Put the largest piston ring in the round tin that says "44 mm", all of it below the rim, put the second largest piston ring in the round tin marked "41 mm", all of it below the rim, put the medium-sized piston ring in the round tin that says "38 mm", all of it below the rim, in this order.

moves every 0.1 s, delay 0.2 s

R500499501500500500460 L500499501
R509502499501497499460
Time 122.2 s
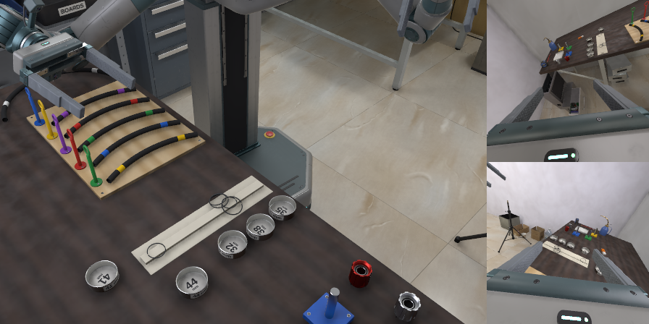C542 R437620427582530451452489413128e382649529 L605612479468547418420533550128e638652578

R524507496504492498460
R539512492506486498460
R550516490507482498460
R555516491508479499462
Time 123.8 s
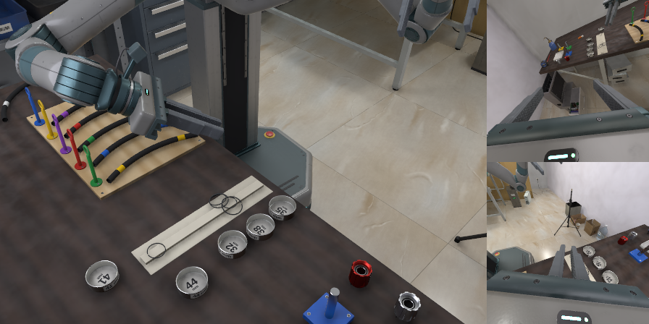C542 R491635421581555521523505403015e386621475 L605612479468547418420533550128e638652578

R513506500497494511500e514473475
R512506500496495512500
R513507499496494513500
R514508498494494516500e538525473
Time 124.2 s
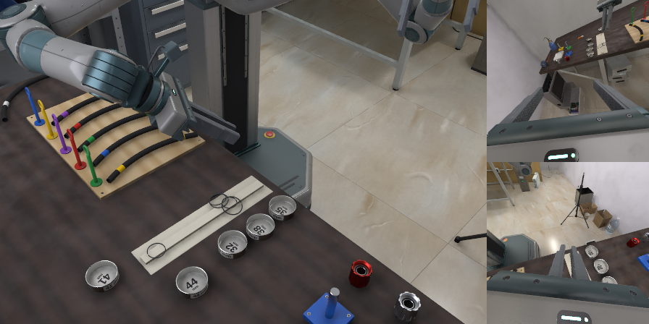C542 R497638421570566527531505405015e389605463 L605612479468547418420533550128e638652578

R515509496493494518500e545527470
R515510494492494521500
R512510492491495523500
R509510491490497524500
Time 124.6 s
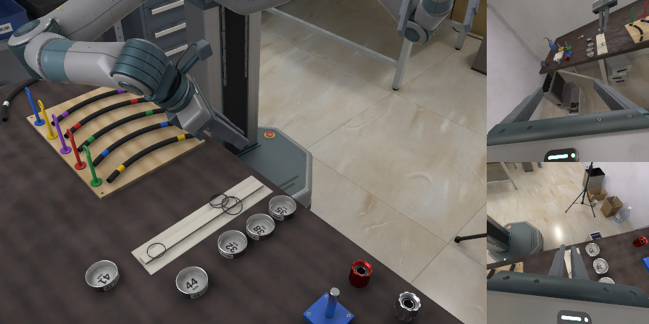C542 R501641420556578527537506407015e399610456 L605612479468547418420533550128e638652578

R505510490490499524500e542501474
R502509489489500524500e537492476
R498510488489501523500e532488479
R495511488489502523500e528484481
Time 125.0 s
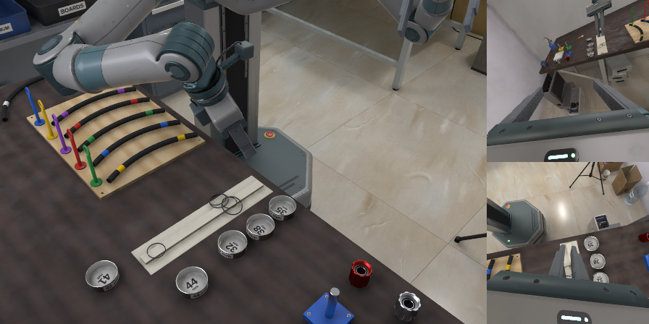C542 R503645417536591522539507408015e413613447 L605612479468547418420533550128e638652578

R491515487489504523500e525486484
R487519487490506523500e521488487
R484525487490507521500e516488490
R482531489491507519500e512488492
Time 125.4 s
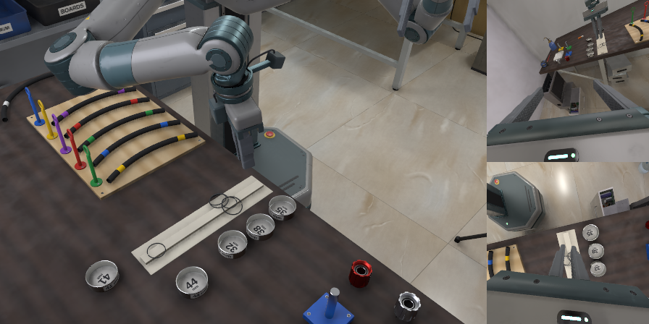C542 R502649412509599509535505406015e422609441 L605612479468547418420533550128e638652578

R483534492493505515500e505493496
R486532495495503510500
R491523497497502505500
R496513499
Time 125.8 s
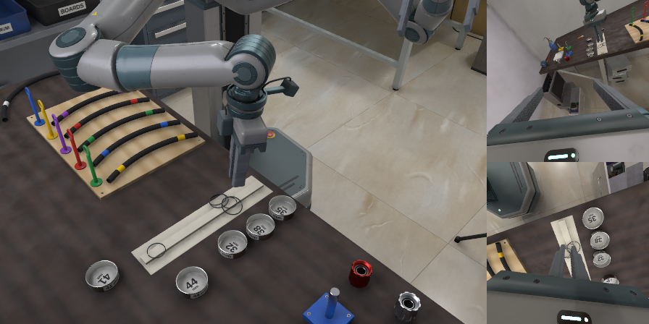C542 R497658409491600501528504404015e425605438 L605612479468547418420533550128e638652578

hold
hold
hold
hold
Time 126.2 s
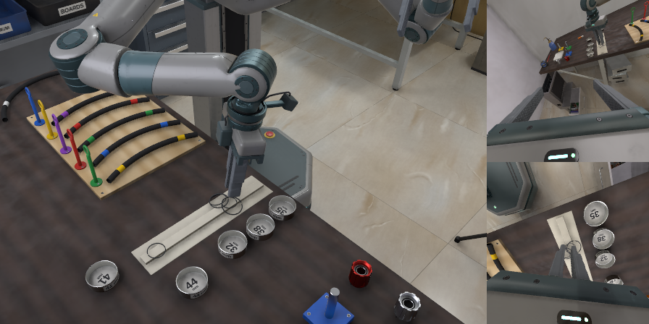C542 R495664408486599499526503403015e425606438 L605612479468547418420533550128e638652578

hold
hold
R500498503
R500497503
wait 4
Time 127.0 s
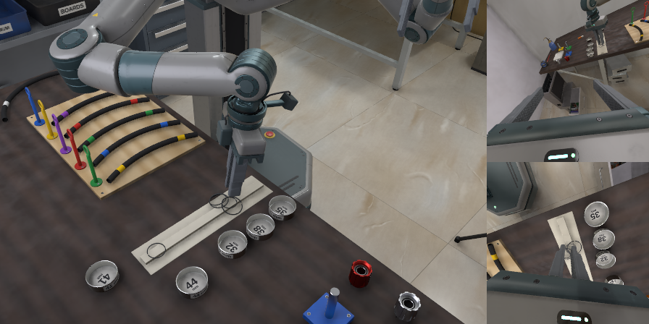C542 R495664408486599499526502403015e425606438 L605612479468547418420533550128e638652578

R499505500
R497511500
R496515500
R496513500
R498509500
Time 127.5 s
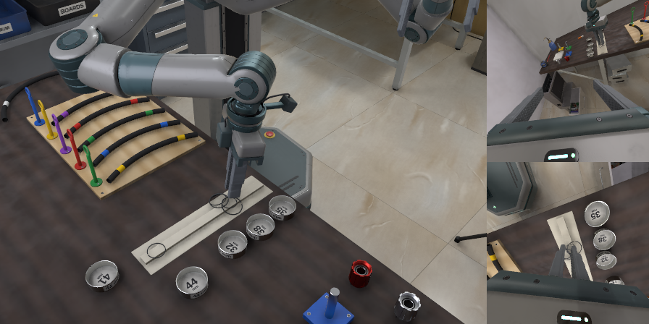C542 R495665408487599499526502403015e425606439 L605612479468547418420533550128e638652578

R499506501499500500500
hold
hold
hold
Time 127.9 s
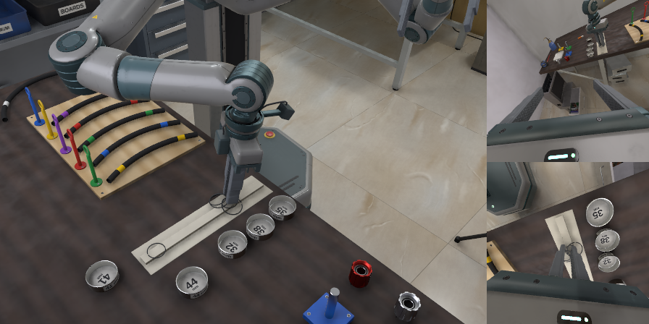C542 R494669408486599499526502403015e424608439 L605612479468547418420533550128e638652578

R500499501
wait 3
R500499501500500500492
hold
hold
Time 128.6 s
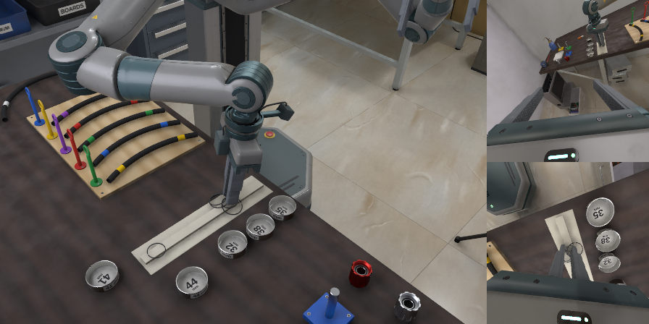C542 R494670408486599498526502403014e424608439 L605612479468547418420533550128e638652578

R500499501500500500497
hold
hold
R500499502500500500509
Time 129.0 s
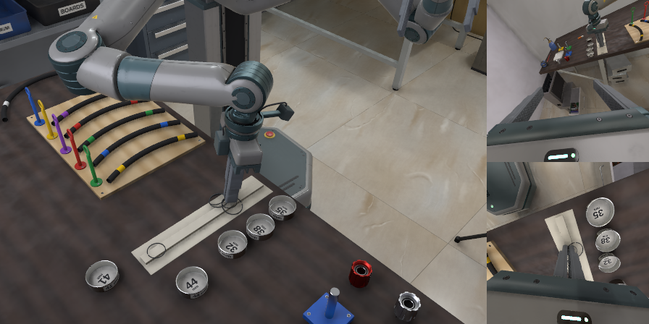C542 R494670408486599498526502403004e424608439 L605612479468547418420533550128e638652578

hold
hold
hold
hold
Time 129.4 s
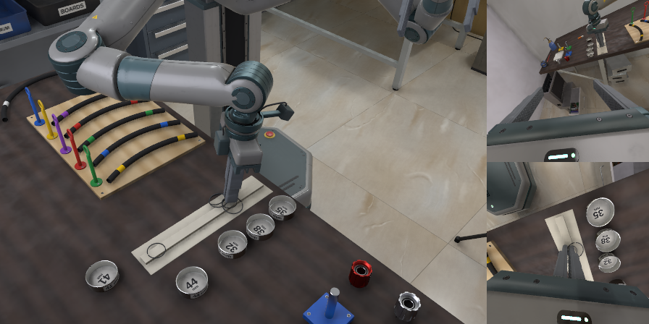C542 R494670408487599499526502403004e424608439 L605612479468547418420533550128e638652578

R500491499498503499500
R500484497496507498500
R499479492493513496500
R498480489490517494500
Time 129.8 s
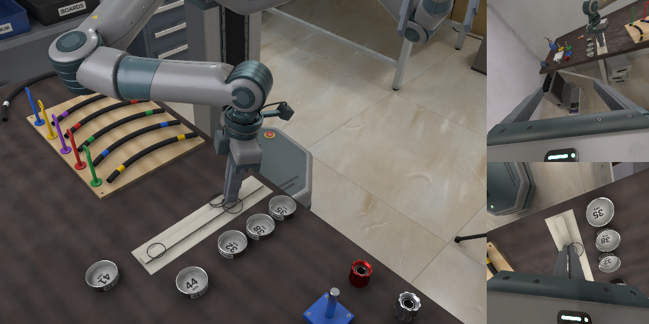C542 R494669407487599498525501403004e424608439 L605612479468547418420533550128e638652578

R497483485489520493500
R496486483489521492500
R496488481489521491500
R495489481489522491500
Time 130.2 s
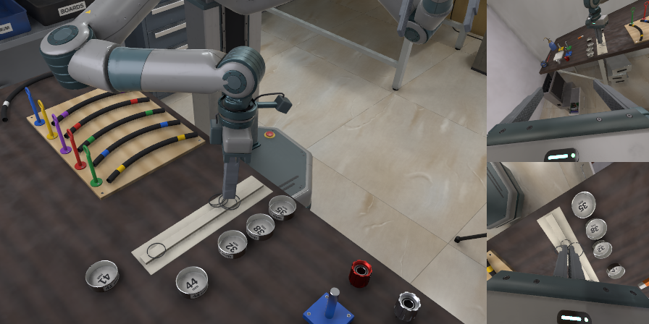C542 R493663404492599490507491401004e420605440 L605612479468547418420533550128e638652578

R495490480489521490500
R495491480489521490500
R495492480489521489500
R495493480490521489500
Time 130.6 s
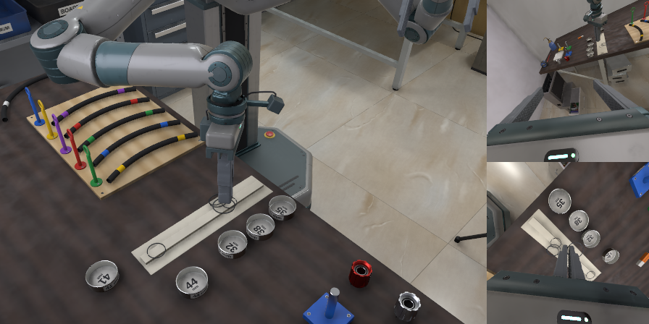C542 R492661398497598481485481403004e416604443 L605612479468547418420533550128e638652578

R494494479491521489500
R495494478492522489500
R495494477494522489500
R494495477497523490500
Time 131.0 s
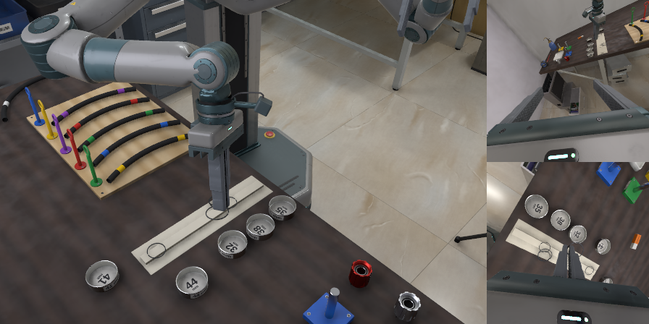C542 R490659391503595470458474413004e411603445 L605612479468547418420533550128e638652578

R494496477499523489500
R495496477500522488500
R495496477501521487500
R494496478502520485500
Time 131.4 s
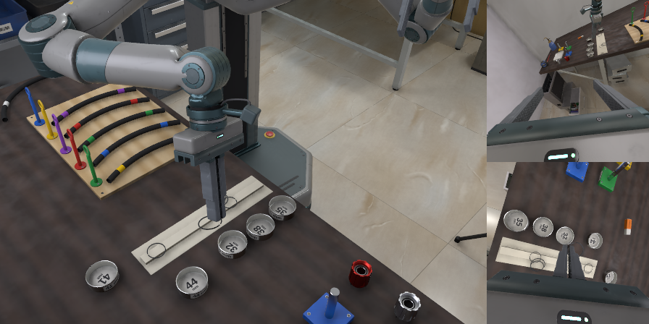C542 R488657383506594466435477427004e409603446 L605612479468547418420533550128e638652578

R494496478503520484500
R494498479503519484500
R495498479504519484500
R495499479504519484500
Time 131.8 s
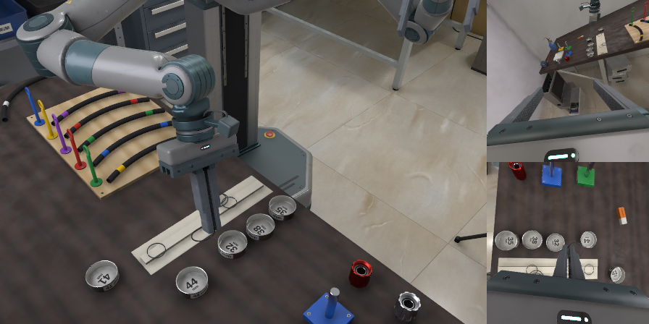C542 R487657377512593466420489441004e408603447 L605612479468547418420533550128e638652578

R495499479505519483500
R494500479505519483500
R494501479506519483500
R494502479507518484500
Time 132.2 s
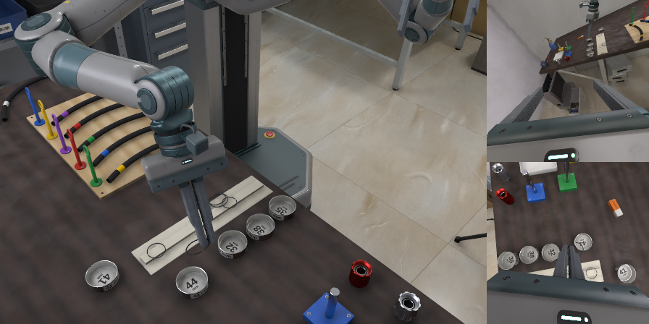C542 R485657369523592467408509461004e407603448 L605612479468547418420533550128e638652578

R495505479507516485500
R496507481506514487500
R497506486504510491500
R498504493
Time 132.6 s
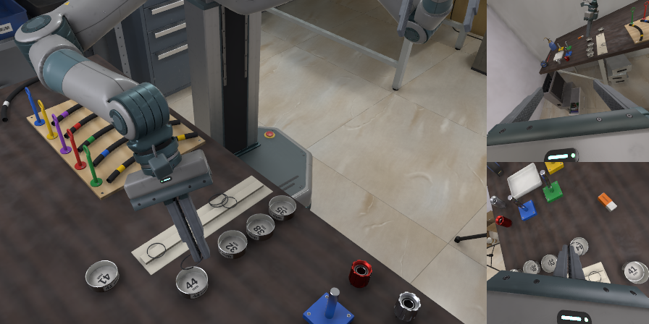C542 R483658362532589469406527480004e407604448 L605612479468547418420533550128e638652578

hold
hold
hold
R499506502
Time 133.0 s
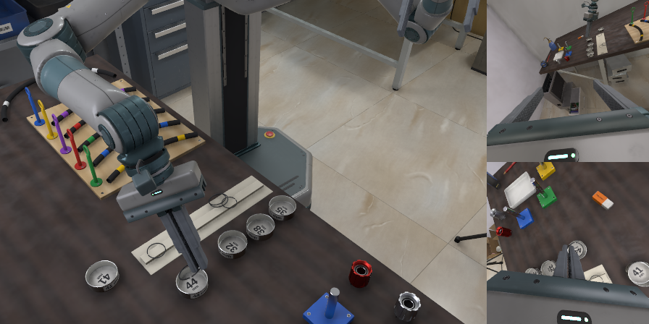C542 R483660359536588469407534488004e407605448 L605612479468547418420533550128e638652578

R499512502500500501500
R499517502
R499516501
R500512501
R500507501500500500511
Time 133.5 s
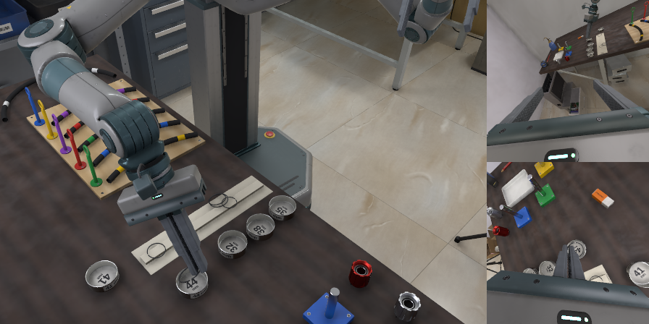C542 R482663359535588469406533488004e407606448 L605612479468547418420533550128e638652578

hold
hold
R500499502
hold
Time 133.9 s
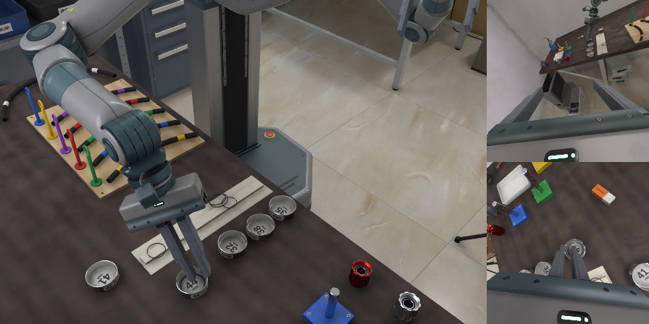C542 R482667359535588469406533488015e408607448 L605612479468547418420533550128e638652578

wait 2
R500489506500504501500
R501481511501508503497
R501477521502514505500
R501480529504519507500
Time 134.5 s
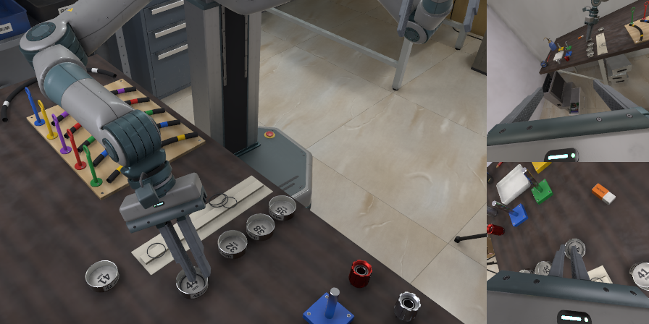C542 R482667359535588469406533488015e408607448 L605612479468547418420533550128e638652578

R501486535504522508500
R501490537504524508500
R501493538503524507500
R501495539502525506500e504499497
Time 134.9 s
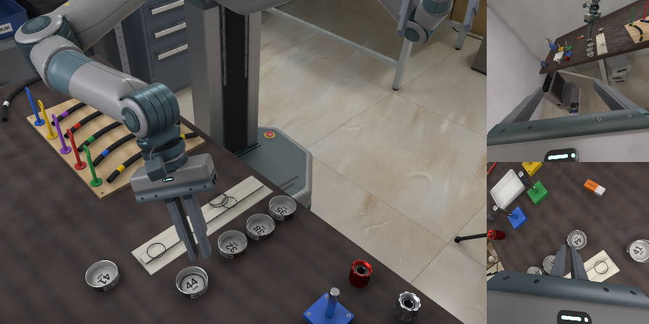C542 R483661367524591467404527506012e406604449 L605612479468547418420533550128e638652578

R501496541502525504500
R501497541503524500500
R501498541505523496500
R501500540507522492500
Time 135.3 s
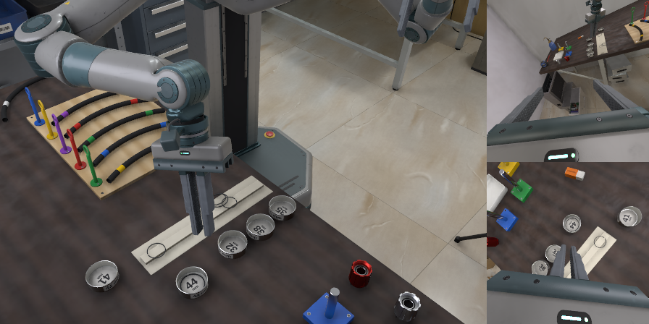C542 R483659378508593465407520532012e406603448 L605612479468547418420533550128e638652578

R501501538509521489500
R501503537511520488500
R502503536513519488500
R502504536513518488500
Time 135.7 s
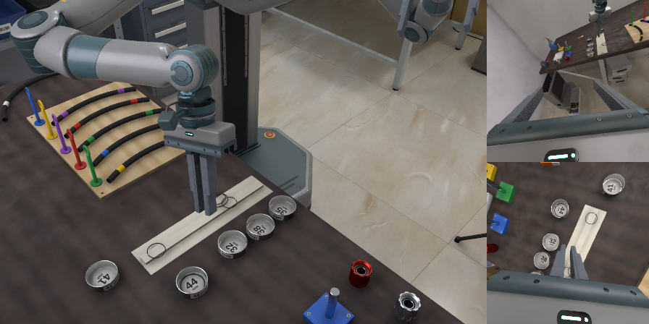C542 R483659390506595468419523555012e404602450 L605612479468547418420533550128e638652578

R503506535514518488500
R502508534513518489500
R503510532512517490500
R503512528510514492500
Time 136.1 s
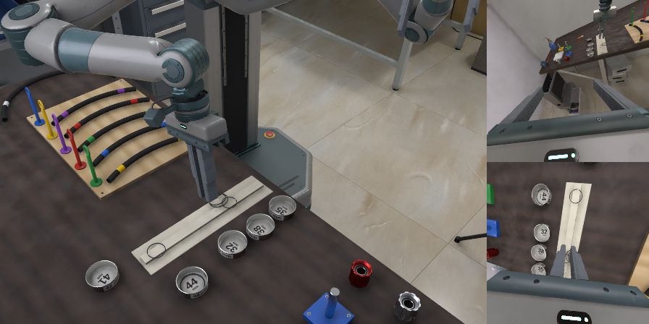C542 R484660400512597478434524571012e399600453 L605612479468547418420533550128e638652578

R503510520507510495500
hold
R501502506502502499500
hold
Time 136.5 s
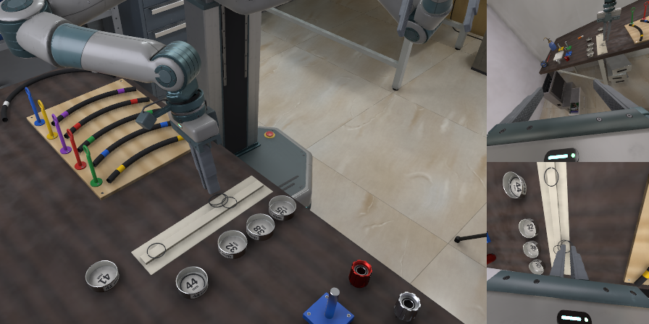C542 R485664409519597487450521584012e395597456 L605612479468547418420533550128e638652578

hold
hold
R501505500501496501500
R501512499501492503500
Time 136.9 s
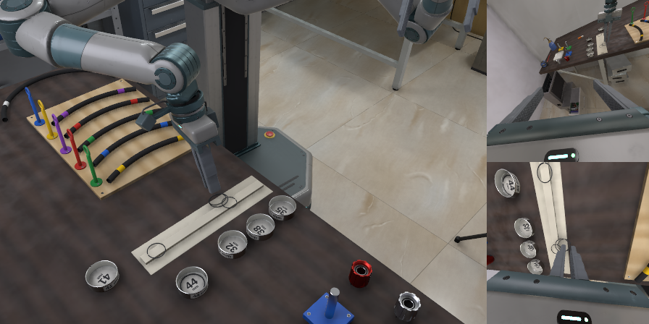C542 R485665411520597489453520586012e395597456 L605612479468547418420533550128e638652578

R502515499
R501514499501495502500
R501510500
R501506501
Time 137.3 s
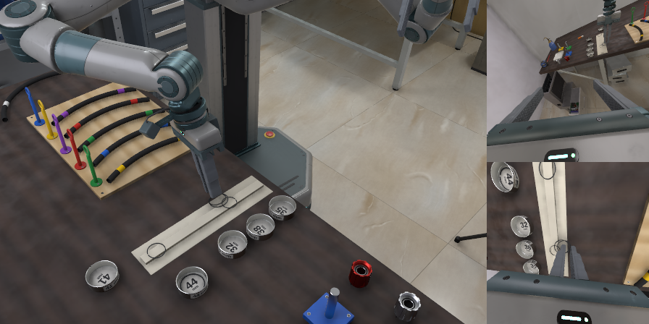C542 R485669410519598491447518583012e397599455 L605612479468547418420533550128e638652578

hold
hold
R500500501
hold
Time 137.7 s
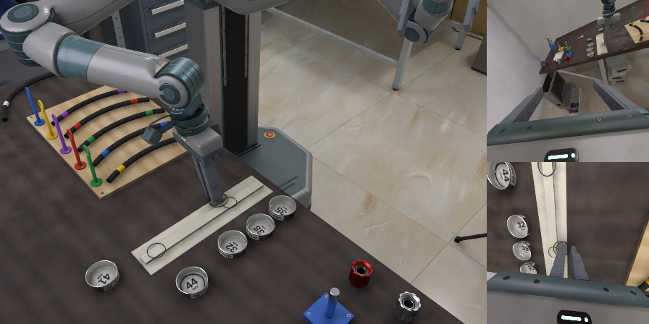C542 R486671410519598492446517582012e398601455 L605612479468547418420533550128e638652578

hold
hold
R500499501500500500494
hold
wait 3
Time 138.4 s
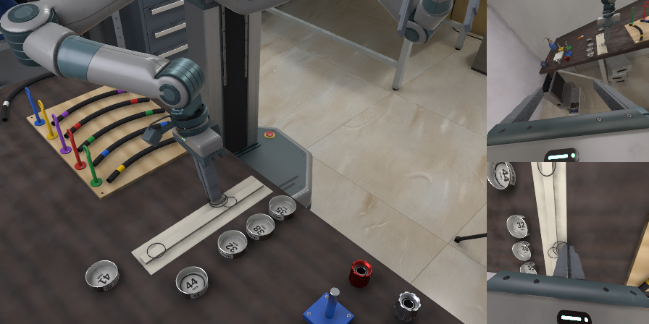C542 R486671410519598492446517583005e398601455 L605612479468547418420533550128e638652578

hold
R497490499498498501500
R492482495496495502500
R484476487492490505500
R477476480489486507500
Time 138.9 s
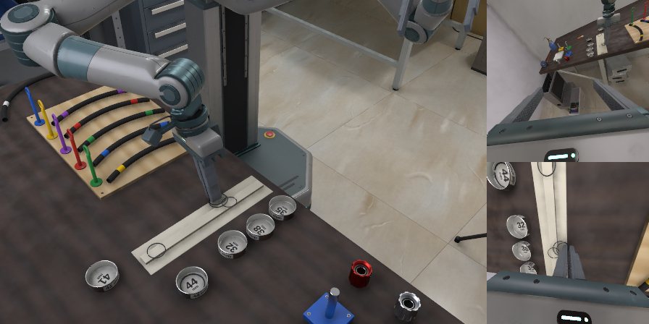C542 R486671410518598492446517582005e398601455 L605612479468547418420533550128e638652578

R472479474487483510500
R468482470486482511500
R468485469486481513500
R467487469486481514500
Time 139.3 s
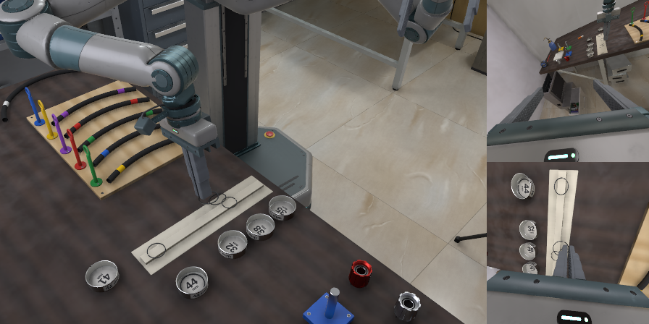C542 R480664405514598485435521573005e395597456 L605612479468547418420533550128e638652578

R467489468487481514500
R465490467488481515500
R464492466491481515500
R463493466495480515500
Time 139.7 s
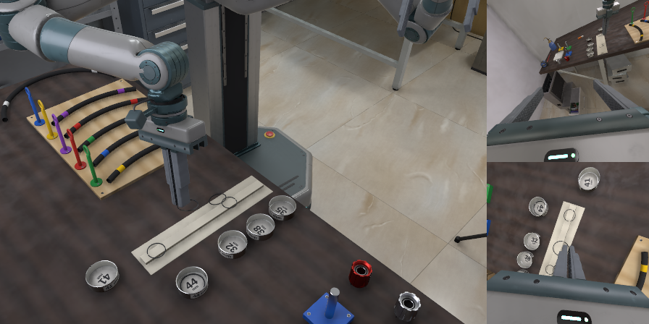C542 R471661396506596474420520557005e393594457 L605612479468547418420533550128e638652578

R465493467498482517500
R467494469501483519500
R470496471502485522500
R470497471503486523500
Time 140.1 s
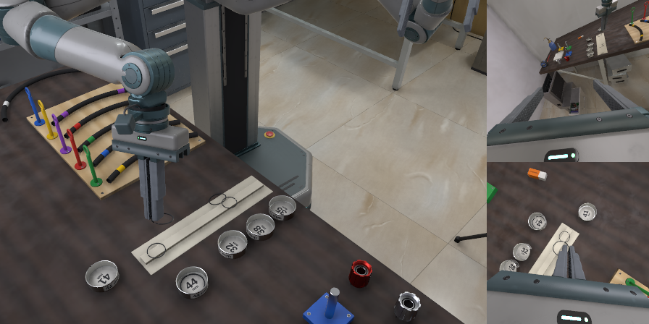C542 R459659385497594466408511537005e392592458 L605612479468547418420533550128e638652578

R470498472504486523500
R470499472505486523500
R470500472506486522500
R471502472506487521500
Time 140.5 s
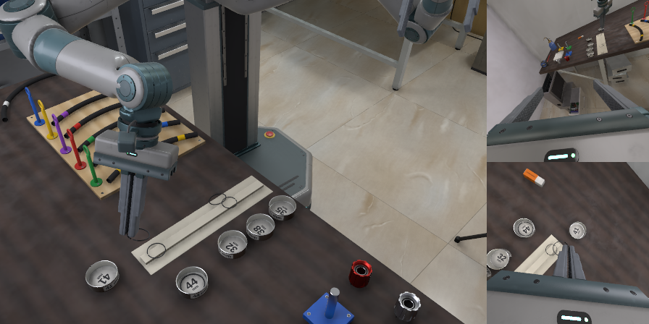C542 R448658374480592467403485519005e398598453 L605612479468547418420533550128e638652578

R473505474506489518500
R477507478505491515500
R484506485503494510500
hold
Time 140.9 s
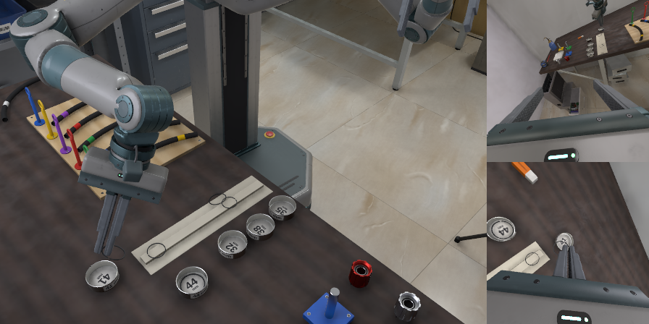C542 R439659365464588469407463503005e406602449 L605612479468547418420533550128e638652578

hold
hold
hold
R500506501499500500500
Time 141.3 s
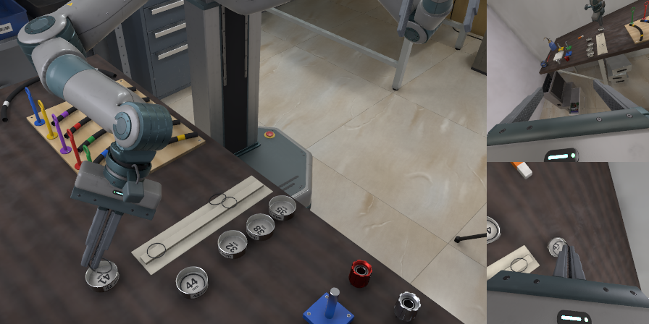C542 R435661361458586470410456497005e408603447 L605612479468547418420533550128e638652578

R500513502
R500517502
R500516502
R500511501
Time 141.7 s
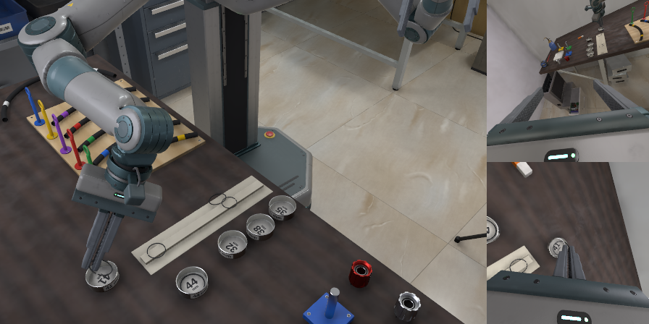C542 R435663361458586470411455497005e408604447 L605612479468547418420533550128e638652578

R500507501500500500508
hold
hold
hold
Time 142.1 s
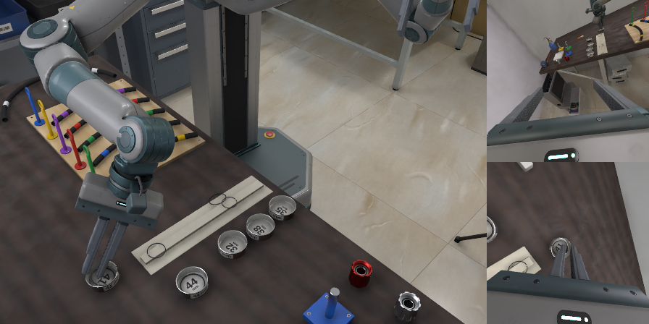C542 R435667361458586470411455497013e409605447 L605612479468547418420533550128e638652578

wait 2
R504490505500498498500
R509482510500497496500
R518478520500493491500
R527480529501490486500
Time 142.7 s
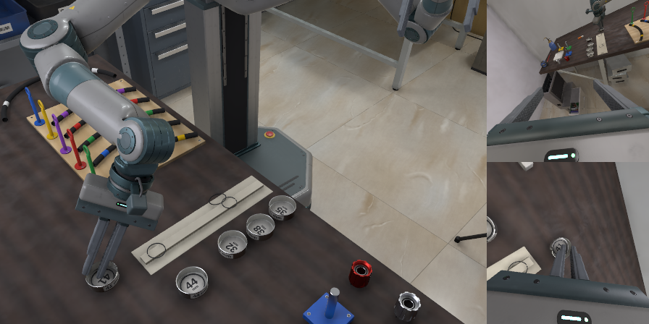C542 R435667361458586470411455497013e408606447 L605612479468547418420533550128e638652578

R534485536501488483500
R538488540501486481500
R541492542501486481500
R543495544501486482500
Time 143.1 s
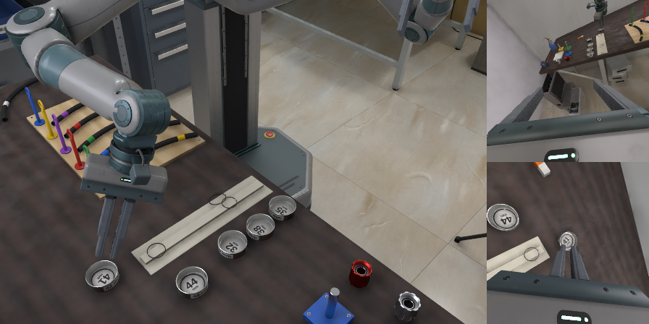C542 R442661368472590466406466489013e401600451 L605612479468547418420533550128e638652578

R546497547503486486500
R549500550505485489500
R552502552508485491500
R553505552511484491500
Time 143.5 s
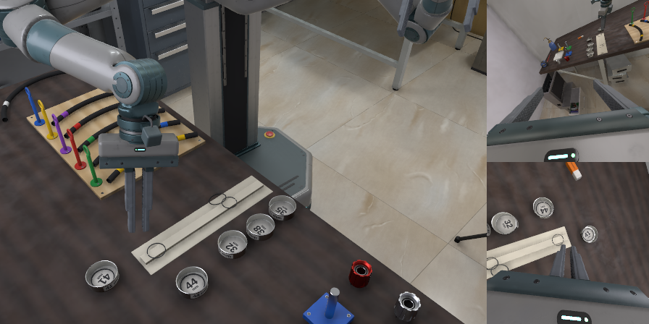C542 R455660381494593464405484474013e392592458 L605612479468547418420533550128e638652578

R552508551511485491500
R549511547511486492500e508510493
R540513538508489494500
R531512528506492496500
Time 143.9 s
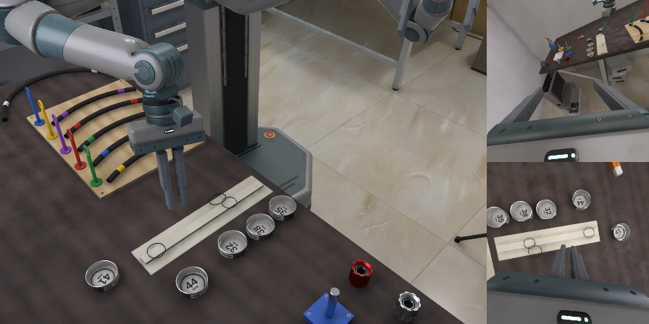C542 R471661396508596473409496458013e392592458 L605612479468547418420533550128e638652578

R520509517
hold
R504501504501499499500
hold
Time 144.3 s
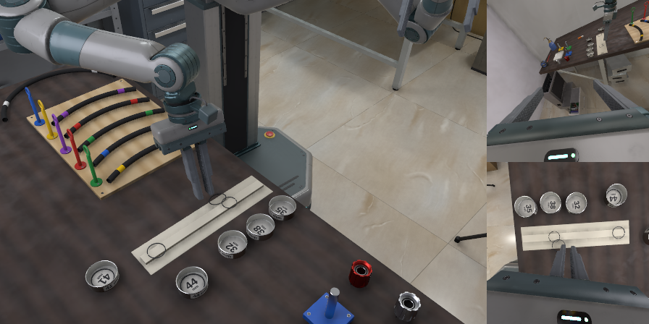C542 R482665406515597482414504449013e395595456 L605612479468547418420533550128e638652578

hold
hold
R502505500
R503511499
